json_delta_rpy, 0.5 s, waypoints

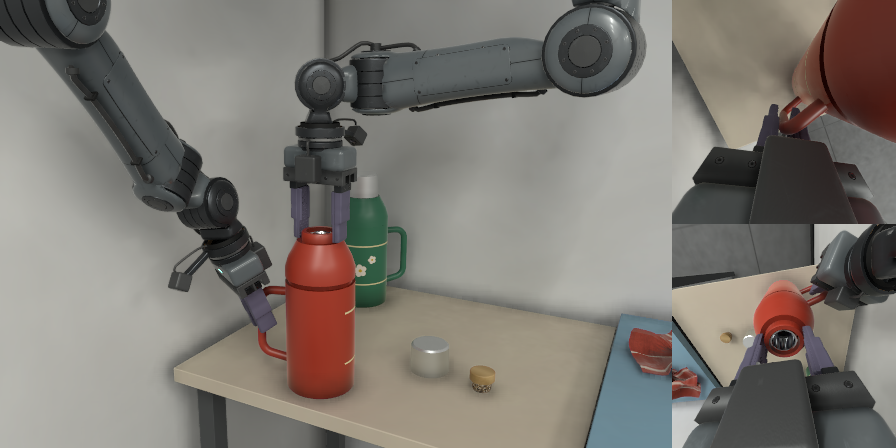R 158 71 245, 0 0 -100, 36 93 0, 52. L 168 164 99, 24 -30 -92, -82 -58 -3, 18. Base. Camera -706 -38 475, 96 10 -24, 10 -100 0

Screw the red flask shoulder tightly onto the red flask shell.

{"right": {"position": {"x": -0.1, "y": 0.2, "z": 1.1}, "rotation": {"roll": -0.2, "pitch": 0.0, "yaw": -61.0}, "grip": 0.49}, "left": {"position": {"x": 0.0, "y": 0.4, "z": 0.1}, "rotation": {"roll": -0.4, "pitch": 0.5, "yaw": 0.0}, "grip": 0.13}}
